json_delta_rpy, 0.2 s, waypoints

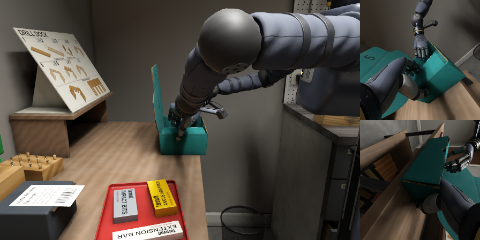R 547 -210 4, 72 5 -69, -12 99 -6, 6, tips 12 36 124, 21 56 124, 4 58 124, -13 57 121, -28 59 109. L 503 -5 61, 33 -30 -89, -10 93 -35, 55, tips 15 -12 124, 21 -82 125, 4 -81 125, -13 -82 122, -28 -84 109. Base. Camera 333 835 339, 19 -94 -27, -98 -20 0

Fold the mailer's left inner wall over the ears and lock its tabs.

{"right": {"position": {"x": 0.5, "y": -0.5, "z": -11.6}, "rotation": {"roll": 0.2, "pitch": -1.7, "yaw": 0.2}, "grip": 0.00, "thumb": {"thumb_x": 4.1, "thumb_y": 13.3, "thumb_z": -4.3}, "index": {"index_x": -0.4, "index_y": -4.7, "index_z": -1.7}, "middle": {"middle_x": 0.2, "middle_y": -1.9, "middle_z": -0.2}, "ring": {"ring_x": 0.3, "ring_y": -2.1, "ring_z": -0.8}, "little": {"little_x": 0.2, "little_y": -0.1, "little_z": 0.0}}, "left": {"position": {"x": 2.1, "y": -2.1, "z": -9.1}, "rotation": {"roll": 8.7, "pitch": -3.3, "yaw": 2.3}, "grip": 0.46, "thumb": {"thumb_x": 0.0, "thumb_y": -8.6, "thumb_z": 0.0}, "index": {"index_x": 0.0, "index_y": 4.6, "index_z": -0.1}, "middle": {"middle_x": 0.0, "middle_y": 1.9, "middle_z": -0.1}, "ring": {"ring_x": 0.0, "ring_y": 5.9, "ring_z": 0.0}, "little": {"little_x": 0.0, "little_y": 4.8, "little_z": 0.0}}}
